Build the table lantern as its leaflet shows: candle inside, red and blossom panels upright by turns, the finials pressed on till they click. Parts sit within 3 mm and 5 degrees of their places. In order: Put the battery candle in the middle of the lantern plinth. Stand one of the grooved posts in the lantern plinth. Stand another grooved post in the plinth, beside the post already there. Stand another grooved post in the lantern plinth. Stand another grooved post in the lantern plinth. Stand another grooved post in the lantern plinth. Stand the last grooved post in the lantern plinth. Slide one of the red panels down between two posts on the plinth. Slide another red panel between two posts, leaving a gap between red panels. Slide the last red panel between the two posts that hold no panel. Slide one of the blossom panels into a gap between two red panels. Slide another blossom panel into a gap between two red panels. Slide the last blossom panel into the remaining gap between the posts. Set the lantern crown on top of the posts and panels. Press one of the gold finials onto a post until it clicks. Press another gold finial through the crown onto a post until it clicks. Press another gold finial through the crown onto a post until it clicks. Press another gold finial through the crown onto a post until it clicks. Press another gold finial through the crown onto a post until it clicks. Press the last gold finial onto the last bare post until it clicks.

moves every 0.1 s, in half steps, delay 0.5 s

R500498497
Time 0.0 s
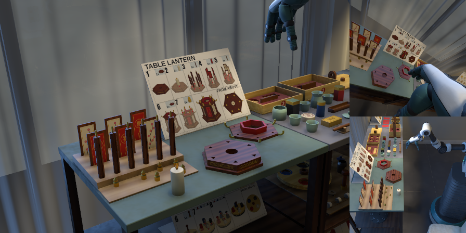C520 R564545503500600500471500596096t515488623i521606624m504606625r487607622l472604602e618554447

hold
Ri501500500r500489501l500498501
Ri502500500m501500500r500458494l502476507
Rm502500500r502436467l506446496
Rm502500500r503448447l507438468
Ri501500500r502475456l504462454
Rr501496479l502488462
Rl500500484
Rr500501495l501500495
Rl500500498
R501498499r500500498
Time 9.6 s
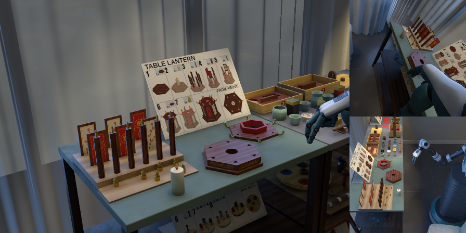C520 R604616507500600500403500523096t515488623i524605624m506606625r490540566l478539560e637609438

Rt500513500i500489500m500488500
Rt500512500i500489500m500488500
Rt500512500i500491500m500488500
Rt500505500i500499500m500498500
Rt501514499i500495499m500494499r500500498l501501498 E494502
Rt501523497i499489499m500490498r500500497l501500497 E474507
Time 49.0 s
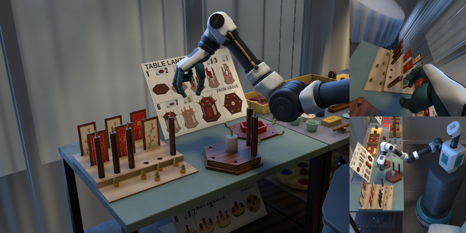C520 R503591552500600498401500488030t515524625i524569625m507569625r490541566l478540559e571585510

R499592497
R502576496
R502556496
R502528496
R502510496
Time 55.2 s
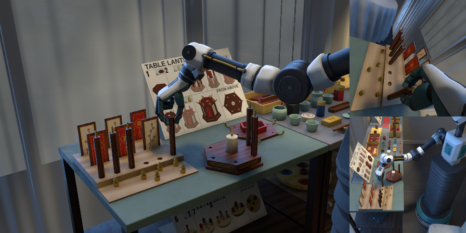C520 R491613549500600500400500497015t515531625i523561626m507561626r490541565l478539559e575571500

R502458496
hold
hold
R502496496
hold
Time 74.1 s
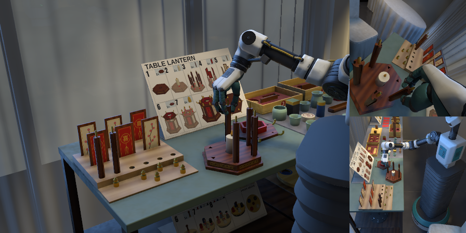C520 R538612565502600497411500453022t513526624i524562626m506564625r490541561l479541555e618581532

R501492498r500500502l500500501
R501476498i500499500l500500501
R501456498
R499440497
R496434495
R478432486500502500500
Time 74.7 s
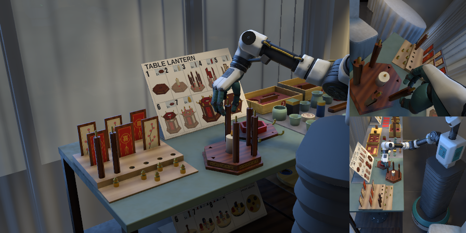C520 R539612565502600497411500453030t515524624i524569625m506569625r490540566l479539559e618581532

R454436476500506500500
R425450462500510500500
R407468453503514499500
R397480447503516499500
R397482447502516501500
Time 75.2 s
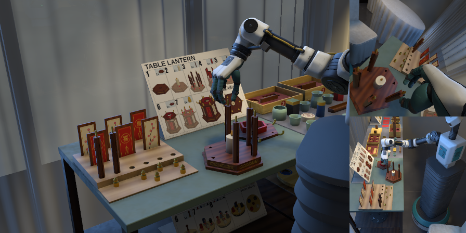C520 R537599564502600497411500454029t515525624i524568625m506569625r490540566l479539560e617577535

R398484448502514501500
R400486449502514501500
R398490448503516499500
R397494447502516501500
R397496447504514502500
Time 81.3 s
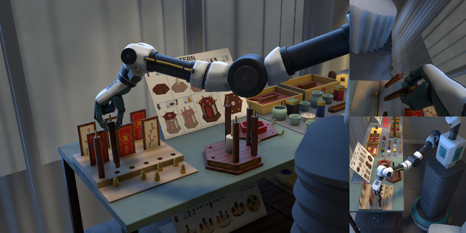C520 R449604523500600500400500497014t515532624i524561625m506560626r490541561l479540556e542562488

R549494506500490500500
R582494512500484500500
R599492514501480503500
R615494518502476501500
R618494520500474500500
R618492520498474499500
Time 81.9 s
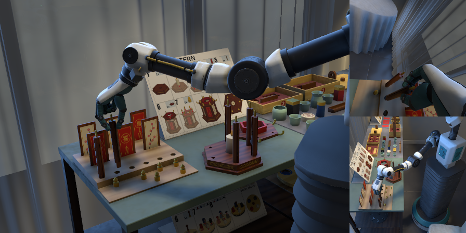C520 R453604523500600500400500494014t515532624i524561625m506560626r490541561l479540556e545567488

R618494520498474499500
R619492518500474500500
R621492519500474500500t501505499m500496498l500500499
R620488521499474502500
R620488521497474501500
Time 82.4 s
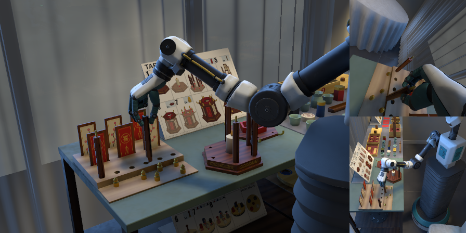C520 R479603528498600501403498476014t515532624i524561625m506560626r490541561l479540556e561585492

R617490519498476499500
R607494516500478500500
R574510510500484500500
R539528503498490499500
R510526498
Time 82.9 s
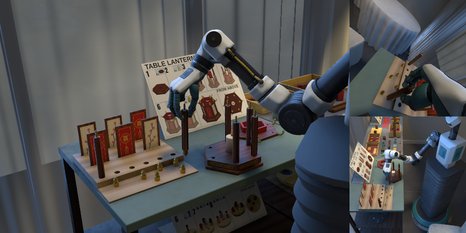C520 R508602534496600501411497455014t516531625i524561625m506560625r490541561l479540555e586594508

hold
hold
R501498498
hold
hold
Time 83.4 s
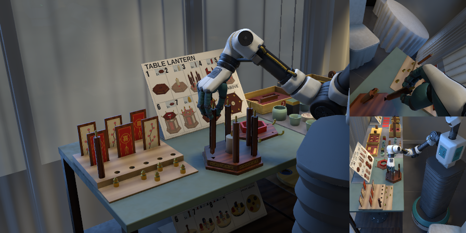C520 R524605536496600500416497445014t516531625i524561625m506560625r490541561l479540555e606594518

R499498497499498497500
R499500497
R497500496500496496500
R499502497t499506499
R498504499499496497500
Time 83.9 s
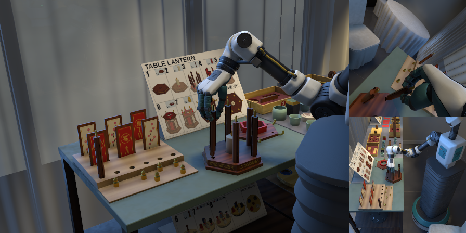C520 R524606537496600500416497445014t516531625i524561625m506560625r490541561l479540555e606593518

R500506500
R501508498
R502506496
R502506496
hold
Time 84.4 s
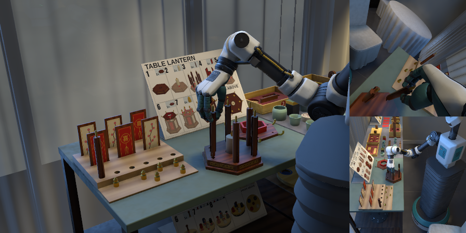C520 R524607537499600499418499443014t515531625i524560625m506560625r490541561l479540555e603594517

R499500497
hold
hold
R501494498
R504490497
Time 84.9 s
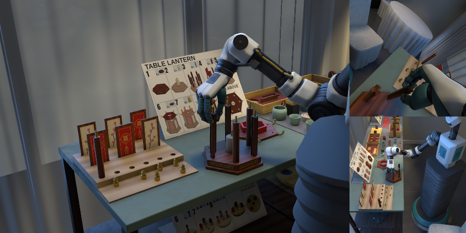C520 R524608537499600499418499443013t515531625i524560625m506559625r490541561l479540555e603594517

R504488497
R502492496
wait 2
Rt502506498m500498499
hold
R499496497
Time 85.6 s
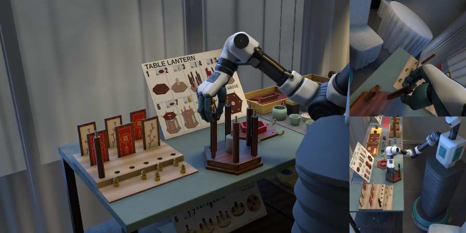C520 R524607537499600499418499443014t515531625i524561625m506559625r490541561l479540555e604593517

R498496499
hold
R499498497
hold
hold
R497498496
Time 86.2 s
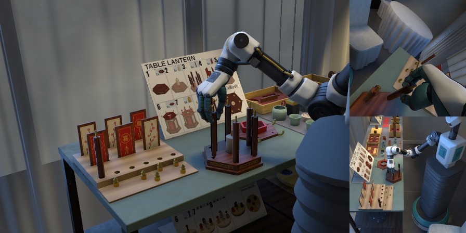C520 R524607537499600499418499443014t516532624i524561625m506559625r490541561l479540555e603593517

R496500495
R495504497
R497506496t499505499m500498500
R499506497
R501506498
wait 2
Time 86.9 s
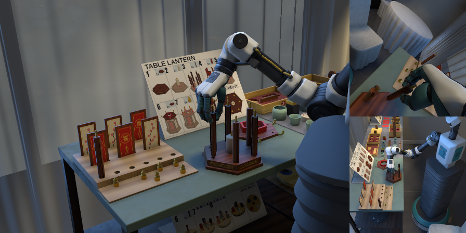C520 R523608537499600499418499443014t516532624i524561625m506559625r490541561l479540555e602594516

hold
R502502496499504502500
R503510499499506502500
R504514500
R503512499499502502500
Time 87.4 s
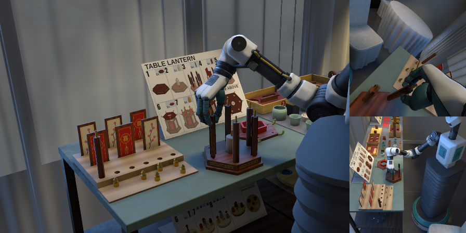C520 R523610537499600499418499443014t515532625i524561625m506560626r490541561l479540555e603594516

R501508498t501506499
R499502497
hold
hold
Rt501504499i500498499
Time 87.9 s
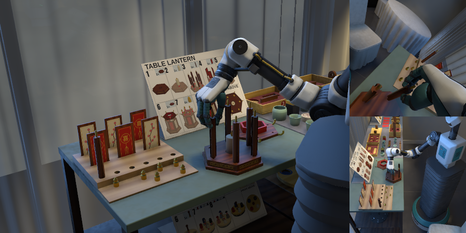C520 R524613537498600498416497445014t515532625i524561625m506560626r490541561l479540555e605595516

Rt500501500i500499500m500499500
Rt500499500i500501500m500501500
Rt500497500i500503500m500503500
Rt500495500i500505500m500506500
Rt500492500i500508500m500510500r500500502l500500502
Rt500495500i500505500m500507500r500499503l500499503
Rr500499504
Rt500501499m500500499r500500502l500499502
Ri499500500r500500502l500500502
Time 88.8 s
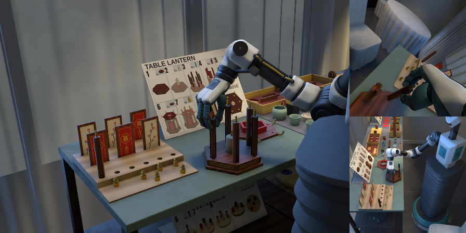C520 R523613537498600498416497445019t515529625i524564625m506563626r490541561l479540555e605595515

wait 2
R499492497
R500478496
R502458496
R501444498
R498436499500502500500
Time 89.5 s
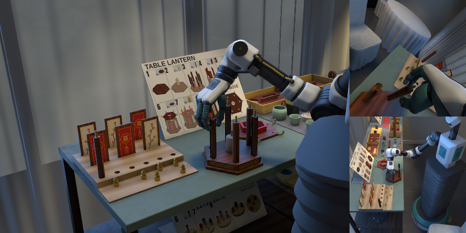C520 R523613537498600498416497445029t515525624i523569625m506569625r490540566l478539559e605595515

R484434500500508500500
R467438503501518498500
R445456505501528498500
R432476505501534498500
R425488505501536498500
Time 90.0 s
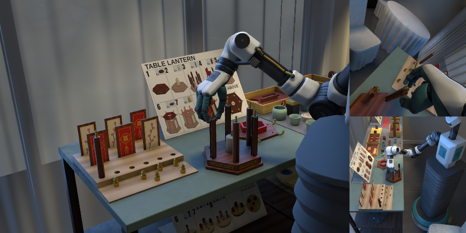C520 R523604537498600498416497445029t515525624i523569625m506569625r490540566l478539559e604592519

R423492509501538498500
R425494510501538498500
R426496511503538499500
R426496508503538499500
R426498508503540499500
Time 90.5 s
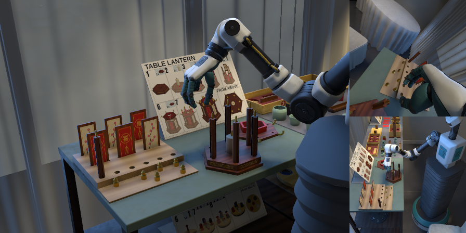C520 R510595539498600498406498466029t515525624i523569625m506569625r490540566l478539559e586591513

R426498508503540499500
R426500508503538499500
R427500509503536499500
R432504509503534499500
R447508506504528500500
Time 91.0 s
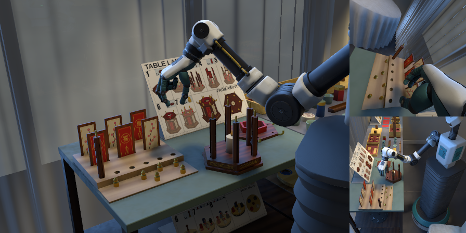C520 R492594542499600498400499497029t515525624i523569625m506569625r490540566l478539559e568586502

R464514504504520502500
R484510500
R496504500502504501500
hold
hold
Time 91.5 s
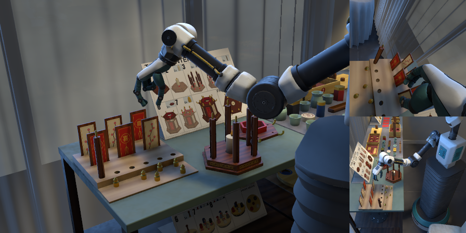C520 R475595544501600499404501526029t515525624i523569625m506569625r490540566l478539559e555578496

hold
B501498504
B503494516
B505487534
B508481550
B511476562
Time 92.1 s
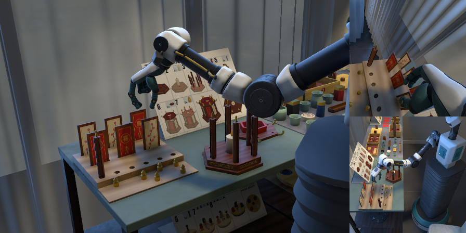C520 R472597545500600500405500531029t515525624i523569625m506569625r490540566l478539559e554578494

B512475568
B512474569
B511476564
B509481552
B506486538
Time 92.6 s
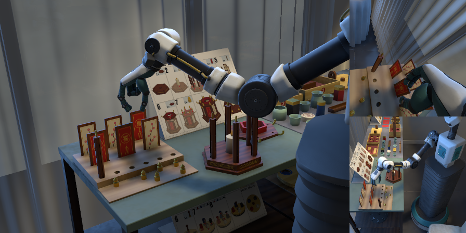C520 R461597536500600500402500520029t515525624i523569625m506569625r490540566l478539559e546577496

B503493520
hold
hold
hold
hold
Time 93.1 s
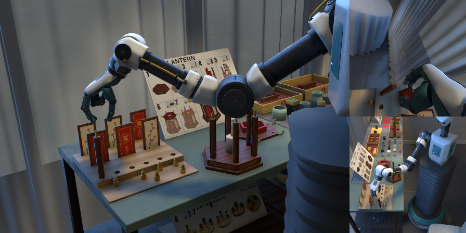C520 R439597517500600500400500498029t515525624i523569625m506569625r490540566l478539559e533578496

hold
hold
hold
hold
hold
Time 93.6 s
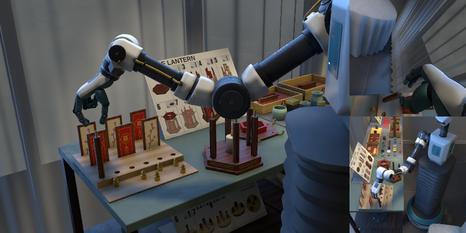C520 R438597515500600500400500497029t515525624i523569625m506569625r490540566l478539559e533578496

hold
R503514500
R503530500
R504544499
R501544499500500500500
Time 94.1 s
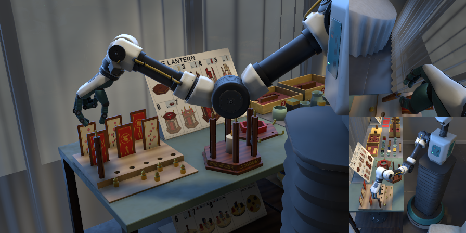C520 R438597516500600500400500497029t515525624i523569625m506569625r490540566l478539559e533578496

R504548499
R501544499
R503534497
R503526497
hold
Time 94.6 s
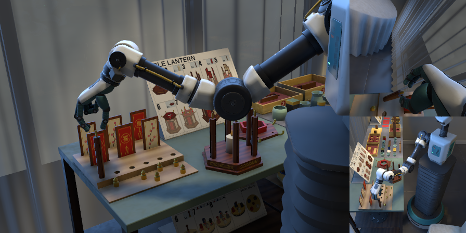C520 R438604516500600500400500497029t515525624i523569625m506569625r490540566l478539559e535580496

R501502499
hold
hold
hold
Rt500504500i500495500m500496500
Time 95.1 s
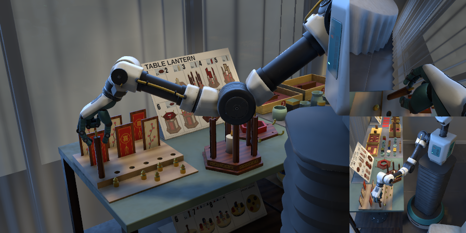C520 R438614516500600500400500497029t515525624i523569625m506569625r490540566l478539559e536582496

hold
Ri500495500m500496500
Rt500503500i500495500m500496500
Rt500503500i500495500m500496500
Rt500503500i500495500m500496500
Rt500504500i500494500m500496500
Rt500499500i500500499m500496500
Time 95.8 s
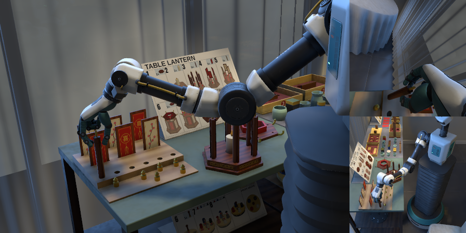C520 R438614516500600500400500497021t515529624i523564625m506565625r490540566l478539559e536582496

Rt500501500i500498499m500501500
Rt500506499i500497499m500499500r500500499l501500499
R500488497r500500498l501500498
R500470497m500498499r500500497
R502454496t501505499i499496499r500500497l500500497
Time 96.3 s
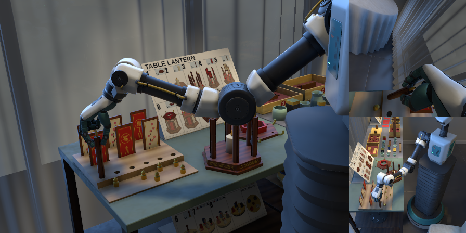C520 R438613516500600500400500497015t515530625i524559626m506560625r490540566l478539559e536582496

R503448497
R503460497r500501498l500501498
hold
R501492499
hold
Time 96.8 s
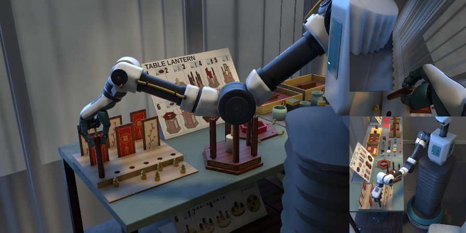C520 R438610516500600500400500497014t515531625i524559626m506561625r490540564l479539558e535581496

hold
R517490504500492500500
R533484510500484500500
R553476523500474500500
R565472527500468500500
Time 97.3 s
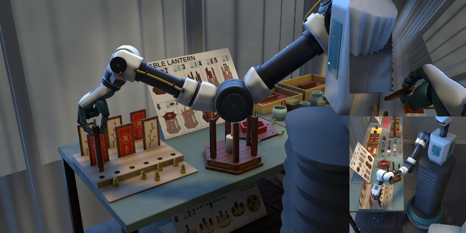C520 R438605516500600500400500497014t515531625i524559626m506560625r491541561l479540555e534580496

R572468532499462499500
R576470531499460499500
R578472532499460499500
R578476532499460499500
R578482532499460499500
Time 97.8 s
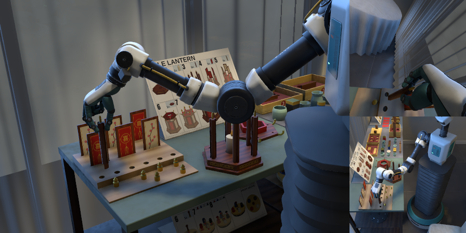C520 R447601520500600500402500481014t515531625i524559626m506560625r491541561l479540555e539584503

R578484532499460499500
R578490532500460497500
R576492534497460497500t502505499
R578496532497460497500
R578496532499462499500
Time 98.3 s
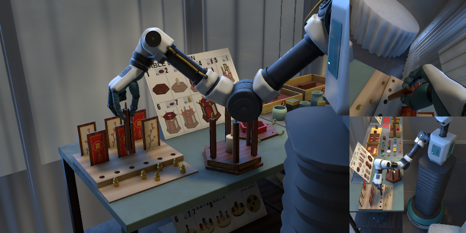C520 R463596528500600500412500453014t515531625i524559626m506560625r491541561l479540555e549588520

R578498532499462499500
R576498534499460499500
R576500534497460497500
R578502532499460499500
R578506532499462499500
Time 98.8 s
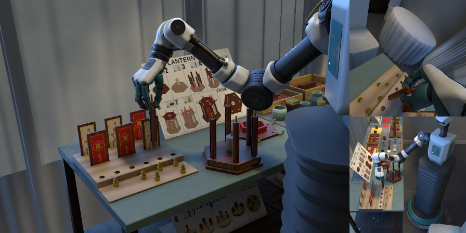C520 R482595536501600500432501426014t515531625i524559626m506560625r491541561l479540555e564585541

R576506534499462499500
R576510534499462499500
R576512534499460499500
R573518531499462499500
R565524527499466499500
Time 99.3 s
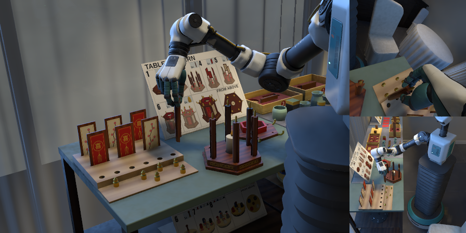C520 R503596546502600501464501407014t516531625i524559626m506560625r491541561l479540555e580576557

R542532516500478497500
R519536507
R504526499
hold
R499498499500500500500
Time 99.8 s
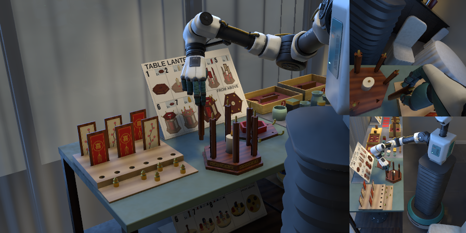C520 R521600554502600501495501400014t516531625i524559626m506560625r491541561l479540555e594564567

hold
hold
R500498497500498500500
R499498499500496500500
R499500499500494500500
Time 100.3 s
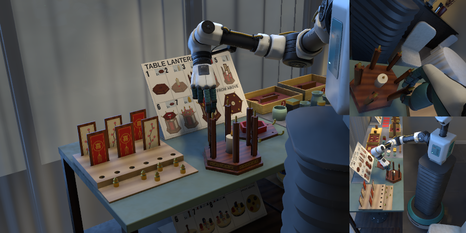C520 R523606555503600501499501400014t516531625i524559626m506560625r491541561l479540555e595565566

R499500499
R500504497
R500506497
R500508497
R501506499t500505498m500499500
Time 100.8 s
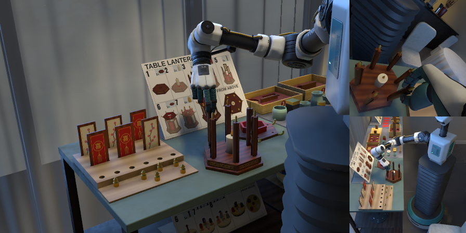C520 R523606555503600500501500400014t516531625i524559626m506560625r491541561l479540555e594567565

R501504499
hold
hold
hold
R500504497
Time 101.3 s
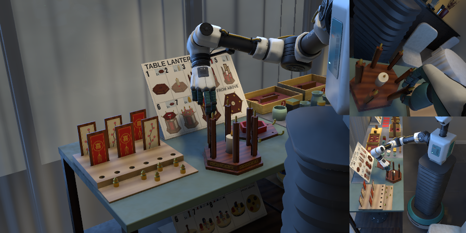C520 R523608555503600500502500400014t516531625i524559626m506560625r491541561l479540555e594568564

R500512497500502500500
R500516497
R500514497
hold
hold
hold
